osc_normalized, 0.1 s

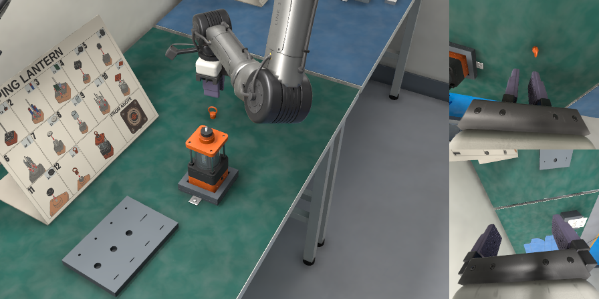R 576 -149 389, 0 0 -100, 0 100 0, 94. L 1 10 122, 0 1 -100, -99 -13 0, 20. Base. Camera 1008 584 1046, -63 -34 -70, -47 88 -1

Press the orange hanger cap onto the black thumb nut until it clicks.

[0.000, 0.000, 0.000, 0.000, 0.000, 0.000, -1.00, -0.025, -0.017, -0.094, 0.004, 0.002, 0.009, 0.57, 0.000, 0.000, 0.000]
